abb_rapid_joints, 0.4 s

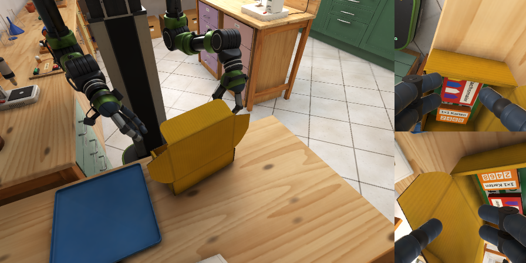R joints -12 -13 122 2 -37 -152, 528 -72 996, 46 45 -77, -89 18 -42, 36, tips 0 -27 145, 12 26 146, -12 26 147. L joints 11 -10 120 10 -67 -168, 472 236 930, 10 -28 -95, 96 29 1, 36, tips 0 27 145, 12 -26 147, -12 -26 147. Torso joints 698. Base. Camera 993 -71 1407, -68 26 -69, 39 92 -5
T_ROB_R: MoveAbsJ [-12.4,-13.1,121.6,2.1,-37.0,-151.8], vmax, fine, tool0;
T_ROB_R: g_MoveTo 35.9;
T_ROB_R: Set_thumb [0.0,-26.8,145.4];
T_ROB_R: Set_index [11.5,26.3,146.3];
T_ROB_R: Set_middle [-11.5,26.0,146.7];
T_ROB_L: MoveAbsJ [10.9,-10.2,119.6,10.0,-66.8,-167.9], vmax, fine, tool0;
T_ROB_L: g_MoveTo 36.4;
T_ROB_L: Set_thumb [0.0,27.4,145.3];
T_ROB_L: Set_index [11.5,-26.3,146.8];
T_ROB_L: Set_middle [-11.5,-25.8,146.7];
Set_torso [698.0];
Set_base [0.0,0.0,0.0];

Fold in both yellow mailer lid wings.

T_ROB_R: MoveAbsJ [2.9,7.1,105.4,26.1,-65.1,-159.6], vmax, fine, tool0;
T_ROB_R: g_MoveTo 36.2;
T_ROB_R: Set_thumb [0.0,-27.2,145.3];
T_ROB_R: Set_middle [-11.5,26.8,146.6];
T_ROB_L: MoveAbsJ [24.7,-1.5,114.3,25.8,-67.5,-162.6], vmax, fine, tool0;
T_ROB_L: g_MoveTo 36.0;
T_ROB_L: Set_thumb [0.0,26.9,145.4];
T_ROB_L: Set_index [11.5,-26.1,146.9];
T_ROB_L: Set_middle [-11.5,-25.9,146.6];
Set_base [0.1,-0.1,0.0];
